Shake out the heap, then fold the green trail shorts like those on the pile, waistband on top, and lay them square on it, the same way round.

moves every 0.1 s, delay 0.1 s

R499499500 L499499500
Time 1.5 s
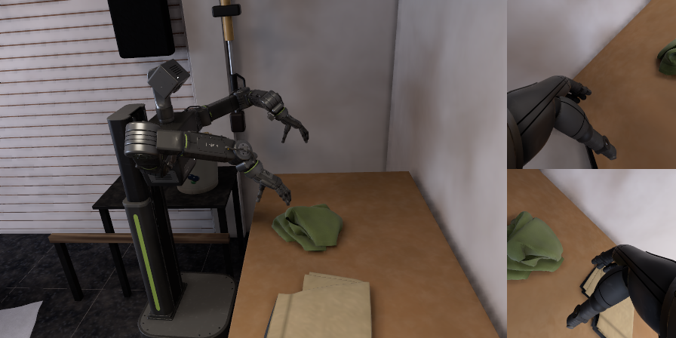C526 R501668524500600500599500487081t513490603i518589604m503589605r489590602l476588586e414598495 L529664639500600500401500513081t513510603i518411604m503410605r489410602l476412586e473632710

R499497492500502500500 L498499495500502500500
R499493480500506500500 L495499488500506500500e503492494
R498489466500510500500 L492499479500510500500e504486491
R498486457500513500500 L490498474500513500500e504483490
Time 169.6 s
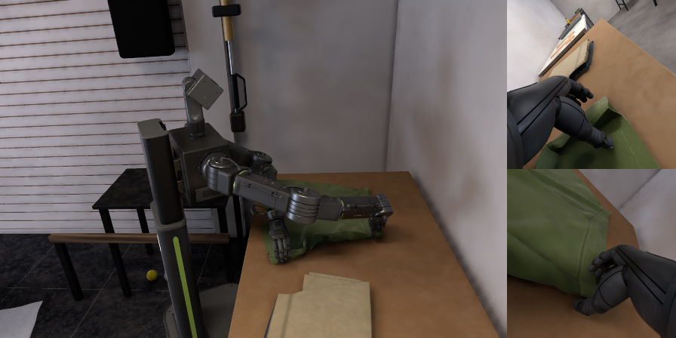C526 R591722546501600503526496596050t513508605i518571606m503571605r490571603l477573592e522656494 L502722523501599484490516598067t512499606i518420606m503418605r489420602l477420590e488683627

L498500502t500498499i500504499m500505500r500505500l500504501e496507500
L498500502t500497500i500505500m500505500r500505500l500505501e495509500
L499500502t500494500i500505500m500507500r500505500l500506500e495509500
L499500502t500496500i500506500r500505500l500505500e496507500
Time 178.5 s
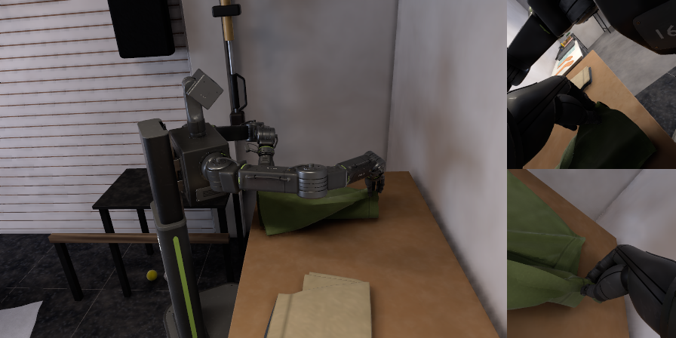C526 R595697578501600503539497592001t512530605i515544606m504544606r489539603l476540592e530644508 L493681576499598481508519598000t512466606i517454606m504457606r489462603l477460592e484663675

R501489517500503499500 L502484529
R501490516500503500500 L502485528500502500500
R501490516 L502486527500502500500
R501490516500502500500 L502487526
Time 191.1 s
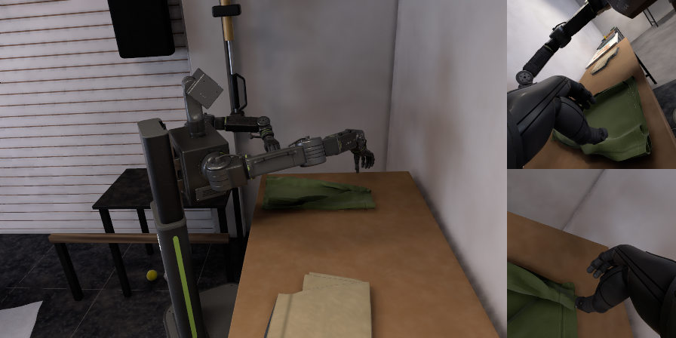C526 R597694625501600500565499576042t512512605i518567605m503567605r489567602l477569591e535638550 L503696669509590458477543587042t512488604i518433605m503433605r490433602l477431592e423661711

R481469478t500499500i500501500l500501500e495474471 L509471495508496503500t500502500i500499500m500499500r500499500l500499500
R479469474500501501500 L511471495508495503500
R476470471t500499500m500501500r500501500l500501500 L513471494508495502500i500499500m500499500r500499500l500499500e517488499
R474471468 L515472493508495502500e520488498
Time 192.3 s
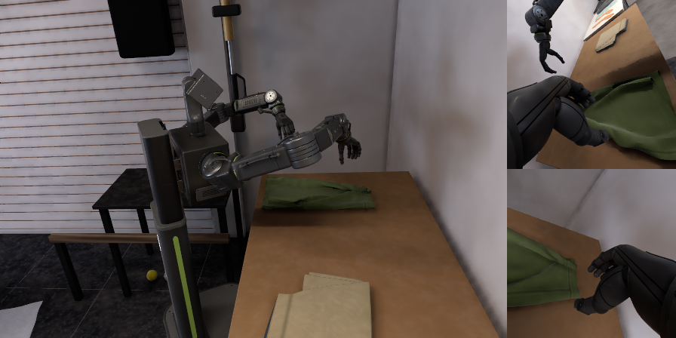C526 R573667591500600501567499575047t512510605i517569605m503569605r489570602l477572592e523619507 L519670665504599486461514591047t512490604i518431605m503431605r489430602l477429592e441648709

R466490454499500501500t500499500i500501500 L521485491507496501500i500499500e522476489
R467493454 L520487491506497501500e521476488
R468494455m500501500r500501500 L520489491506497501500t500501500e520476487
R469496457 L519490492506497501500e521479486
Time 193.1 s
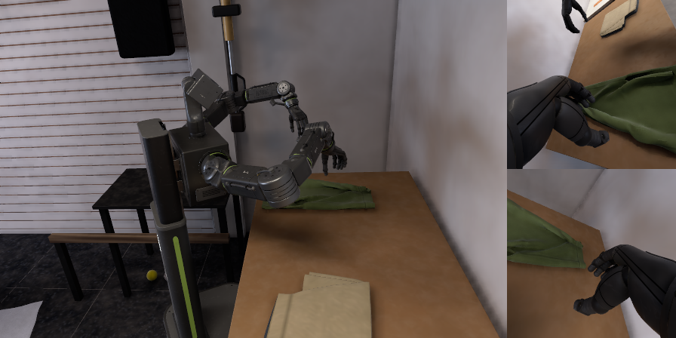C526 R554663561500600501567499574049t512509605i517570605m503571605r489571602l476573592e505632478 L533662661500600499454500589049t512492604i518430605m503430605r489430602l477428592e455634702

hold
hold
hold
R498499499
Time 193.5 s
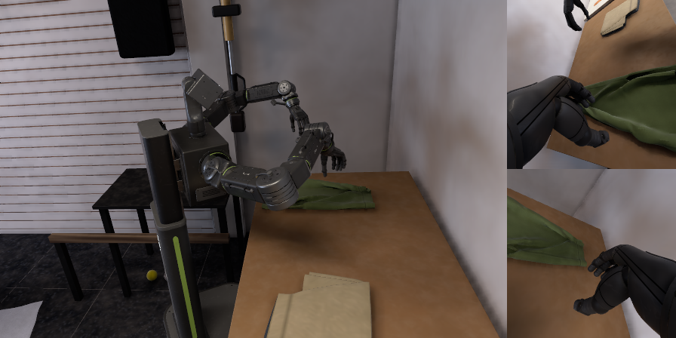C526 R554663560500600500567500575049t512509605i517570605m503571605r489571602l476573592e504633477 L534662661500600499453500588049t512492604i518430605m503430605r489430602l477428592e455633702

L498500500
L498500501
hold
hold
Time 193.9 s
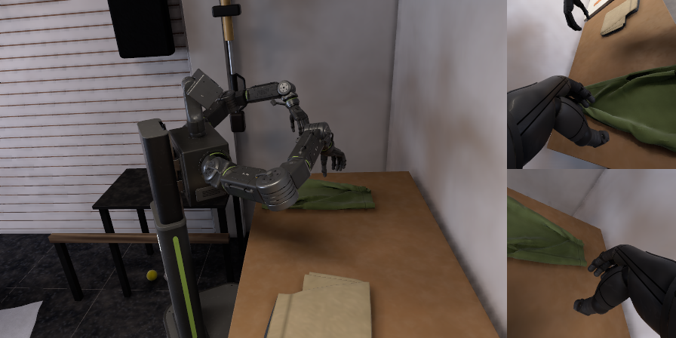C526 R554663560500600500567500575049t512509605i517570605m503571605r489571602l476573592e504633477 L534662661500600500453500588049t512492604i518430605m503430605r489430602l477428592e455633702

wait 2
R499499501 L497499501 B500500499
R499499503 L496499502500499500500 B501501497
R499499505500499500500 L494499504500498500500 B502501494
R500499507500498500500 L492500505500498500500 B502502491
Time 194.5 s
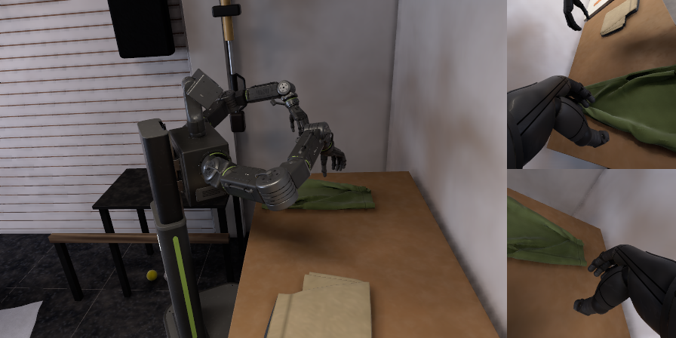C526 R554663560500600500567500574049t512509605i517570605m503571605r489571602l476573592e504632477 L533662661500600500453500588049t512492604i518430605m503430605r489430602l477428592e455633702

R500499508500497500500 L490500506500497500500 B502502489
R499499509500497500500 L488499508500497500500 B503503486
R498499511500496499500 L486499510500496500500 B504503484
R500500513500496499500 L485500511500496500500 B504504482
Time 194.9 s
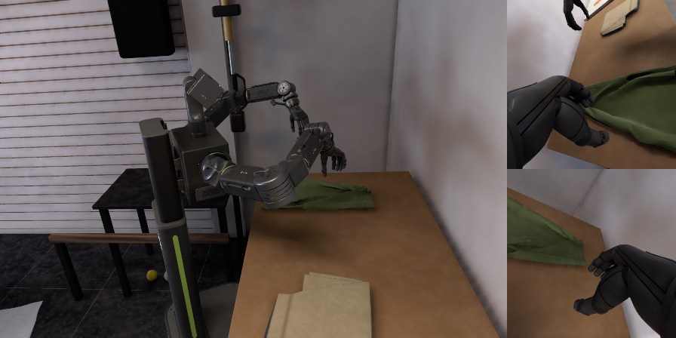C526 R554663559499600500567501574049t512509605i517570605m503571605r489571602l476573592e503631477 L534662660500600500453500589049t512492604i518430605m503430605r489430602l477428592e456634704

R500500515500495500500 L483500512500495500500 B505504481
R499499516500495500500 L481499513500495500500 B505505479
R499499517500495500500 L481499513500495500500 B505505478
R499499517500495500500 L480499514500495500500 B505505477
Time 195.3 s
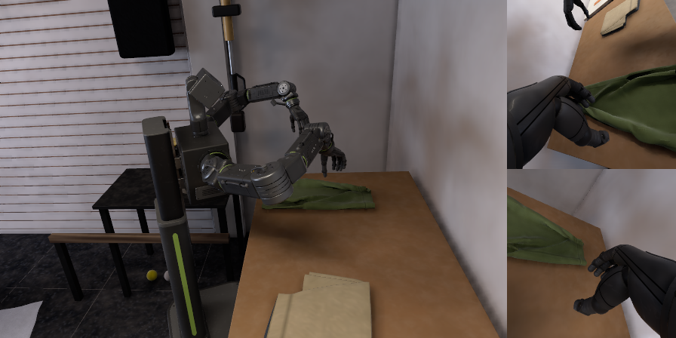C526 R554663560500600499567501574049t512509605i517570605m503571605r489571602l476573592e501628478 L534662661500600500453500588049t512492604i518430605m503430605r489430602l477428592e458635708

R499499518501494500500e510489511 L479499514500494500500 B506505476
R500500518501494500500 L479499514500494501500 B506505476
R500500518500494500500 L479500514500494501500 B506505476
R500500518500494499500 L478500515500495501500 B506505476
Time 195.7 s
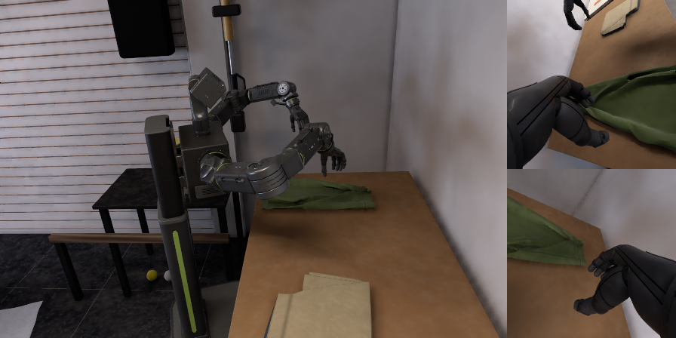C526 R554663560499600500567500574049t512509605i517570605m503571605r489571602l476573592e498625479 L534662661500600500453500588049t512492604i518430605m503430605r489430602l477428592e460636712

R500499518500494499500 L478499515500494500500 B506505476
R500499518501494500500 L479499514500494500500 B506505476
R499499517500495500500 L480499513500494500500 B505505477
R499499515500495500500 L481500513500495500500 B505505479
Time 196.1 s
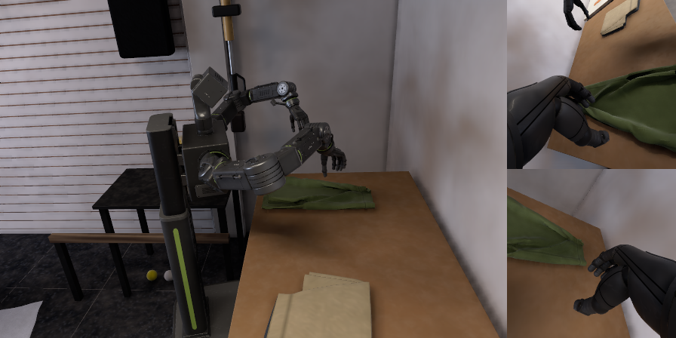C526 R554663560500600500567500574049t512509605i517570605m503571605r489571602l476573592e496622481 L534662661500600500453500588049t512492604i518430605m503430605r489430602l477428592e462637716

R499499515500495500500 L482500512500496500500 B505504481
R499500514501495500500 L484499511500496500500 B505504482
R500500512501496500500 L486499509500496501500 B504504483
R500500510500497499500 L487499508500496501500 B503503486
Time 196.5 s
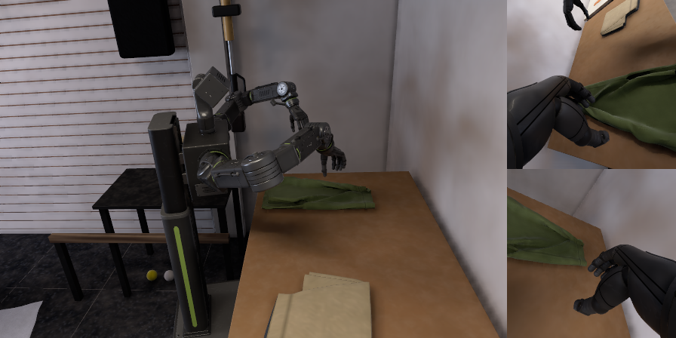C526 R554663560499600500567501574049t512509605i517570605m503571605r489571602l476573592e495621482 L534662661501600500453500588049t512492604i518430605m503430605r489430602l477428592e464639719

R499499509500497499500 L488499507 B502502488
R499499507 L490499506500498500500 B502502491
R499499505500498500500 L493499504 B502502493
Re502496503 L495500503500499500500 B501501496
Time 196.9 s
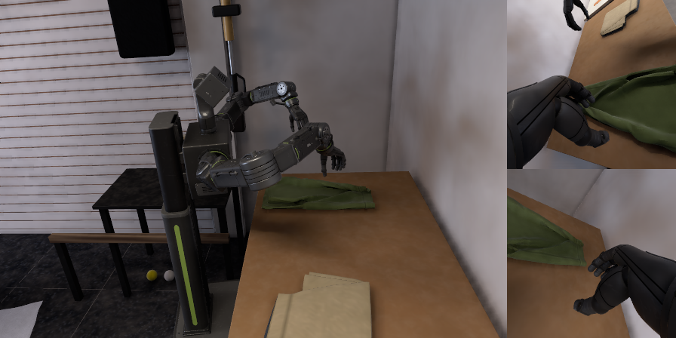C526 R554663560500600500567500574049t512509605i517570605m503571605r489571602l476573592e494620482 L533662661500600500453500588049t512492604i518430605m503430605r489430602l477428592e465640720

hold
hold
hold
R499500500
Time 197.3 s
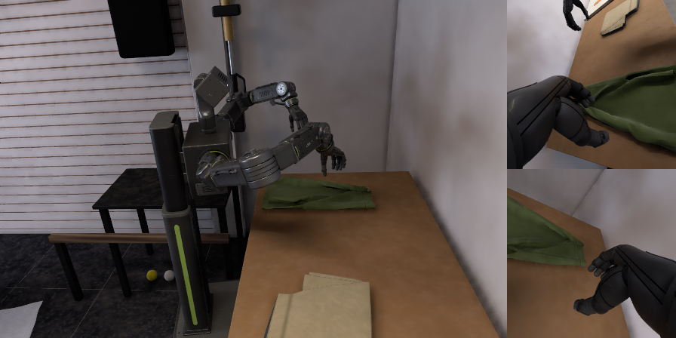C526 R554662560500600500567500574049t512509605i517570605m503571605r489571602l476573592e494619483 L533662661500600500453500588049t512492604i518430605m503430605r489430602l477428592e464641721

hold
hold
hold
R504507508499498500500 L508507496501502500500t500499500
R509515516499495501500 L517515492502504500500r500502500l500502500
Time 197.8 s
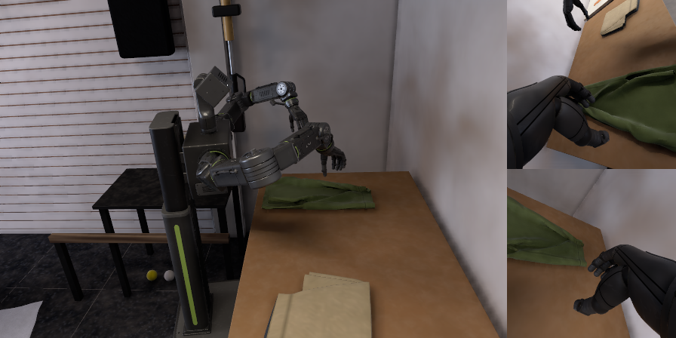C526 R554663561500600500567500574049t512509605i517570605m503571605r489571602l476573592e494619483 L533662661500600500453500588049t512492604i518430605m503430605r489430602l477428592e464641721

R515523524498493501500 L527524489502507500500t501493500i500503500m500501500
R518527528498492501500 L533527487502507500500t500497500i500502500m500502500r500502500
R518530531498491501500 L535530486503508501500t500496500i500503500r500502500l500501500
R518531534498491501500 L536532484503509500500t501490499i500506500m500504500r500503500l500503500
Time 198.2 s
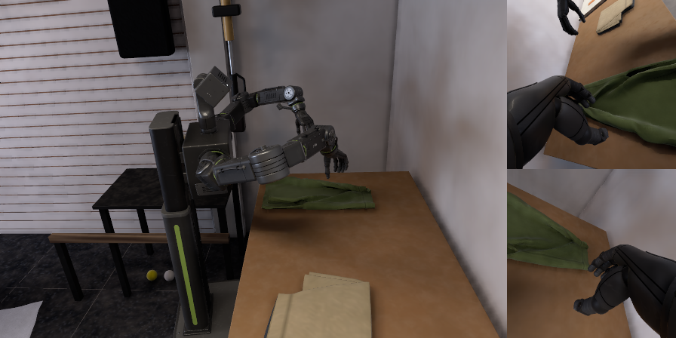C526 R558669567499600497562503579049t512509605i517570605m503571605r489571602l476573592e501619489 L541669659499600502459498591044t513488604i518432605m503431605r489431602l477430592e473641718

R520533536498490501500e536509536 L538534483503510500500t500499500i500501500m500501500r500502500l500502500
R522534537498490501500e537512540 L541535483503510500500t500494500i500504500m500503500r500503500l500503500e543505473
R523536538498490501500e536517542 L542536483504510500500t500503501i500501500r500502500
R522536538498490501500e534522542 L542535483504510499500t500501500i500502500m500503500r500503500
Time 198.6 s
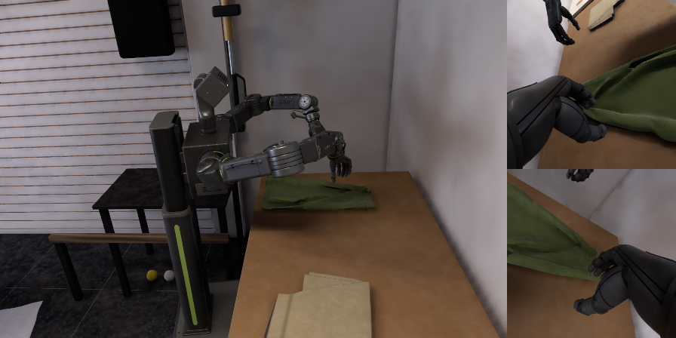C526 R564680580497600494552507585049t512509605i517570605m503571605r489571602l476573592e513622502 L554680654498600505470494595036t513483604i518435605m503433605r489434602l477432592e487643711

R521535537498490501500e531525543 L541535482504509499500t500499500i500502500m500501500l500502500
R520533536498490501500 L539534483504509499500t500499500m500502500r500502500
R519531534498490501500 L537532484503509499500t500497500m500501500l500502500
R518530532498491500500 L534530485503508500500t500491498i500505499m500503499r500502500l500502500
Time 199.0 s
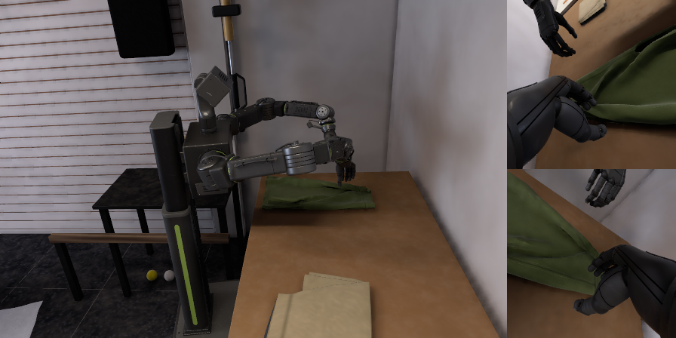C526 R572693593495599490541511591049t512509605i517570605m503571605r489571602l476573592e523629516 L569692649498600510481490598033t513482604i517438605m503436605r489437602l477435592e501646700

R517527529498492500500 L532527486503507499500t500499500i500501500m500501500
R514524525498493500500 L527523487503506499500t500494499i500504500m500502500
R509515517 L518515491502505499500t500505501i500499501
Lt500504501i500499500
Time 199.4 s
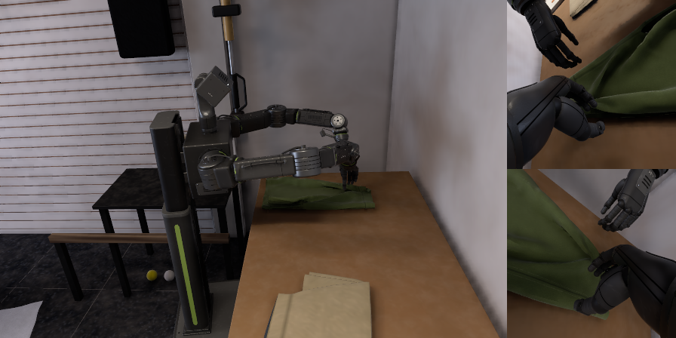C526 R577703604495599487531514594049t512509605i517570605m503571605r489571602l476573592e528639530 L581703645498599513490487599026t513478604i517441605m503438605r490439602l477437592e512651686

hold
Li500499500
hold
hold
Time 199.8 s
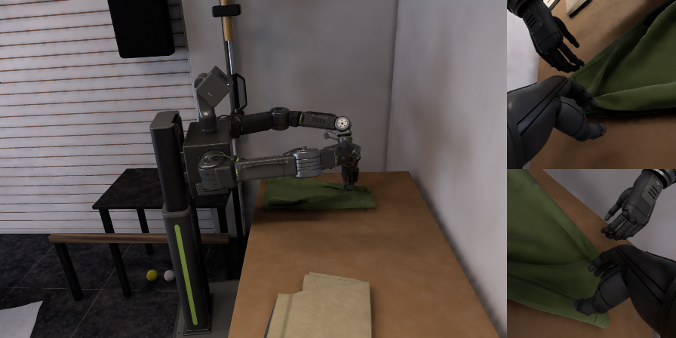C526 R578704606496599487530514594049t512509605i517570605m503571605r489571602l476573592e529641533 L583704644499599514492486599029t513482605i517440605m503439605r490439602l477437592e514652683

hold
R500500499
L500499499
hold
hold
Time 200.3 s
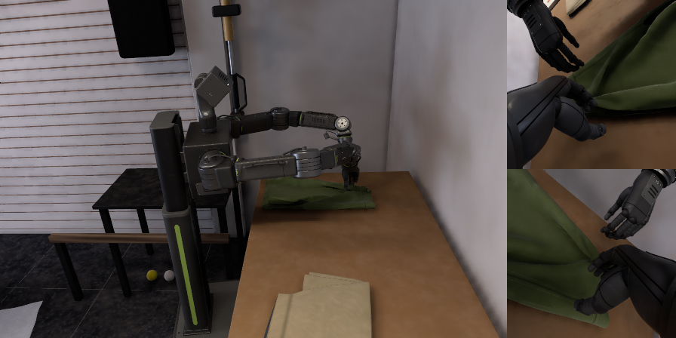C526 R579705606496599487530514594049t512509605i517570605m503571605r489571602l476573592e529641533 L584704645499599514492486599030t513482605i517439605m503439605r490439602l477437592e514652683

hold
hold
R503500499500504500500t500499500 L502499497500495500500t500501500i500499500m500499500r500499500l500499500
R507500497500509500500i500501500l500501500 L506500493500491500500t500503500i500498500m500498500r500498500l500498500
R511500496500514499500 L509500490499486499500
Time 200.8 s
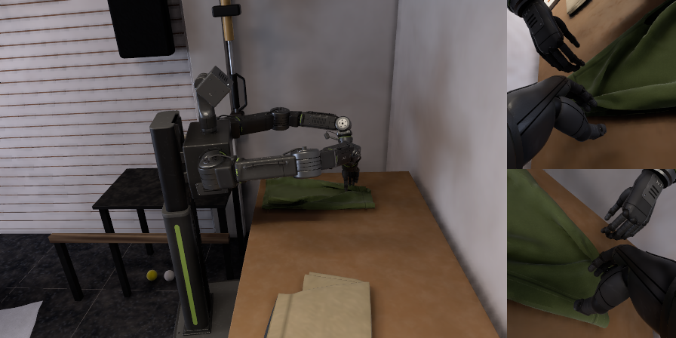C526 R579705606496599487531514594049t512508605i517570605m503571605r489571602l476573592e529641533 L584704644499599514491486599030t513482605i517439605m503439605r490439602l476437592e514652682

R513500495501516499500r500501500e501496506 L511501488499484499500i500498500m500498500r500498500
R515501495501518499500e499495506 L512500487499483499500t500502500i500498500m500498500r500498500l500498500
R516501494501519499500t500499500i500501500m500501500e500495509 L513501486499482499500t500502500i500498500m500498500r500498500e505499487
R516501494500520499500 L514500485499480499500t500503500i500497500m500497500r500497500l500497500e505497488
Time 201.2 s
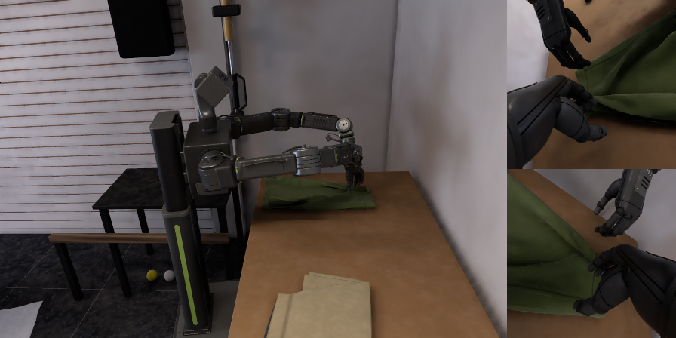C526 R584705605494599488547513587050t512508605i518571605m503571605r489572602l476574591e529640535 L588705641497599513474487596035t513485605i518437606m503436605r489436602l476435592e516652680

R517500494500521499500 L515500485499479499500m500498500r500498500e505496487
R518500494500522499500e500501510 L515500484499479499500t500503500i500497500m500497500r500497500l501497500
R518501495501522499500t500499500m500501500r500501500e501506510 L515501485499479498500
R518501494501522499500e502508511 L516501484499479498500t500503500i500497500m500497500r500497500l500497500
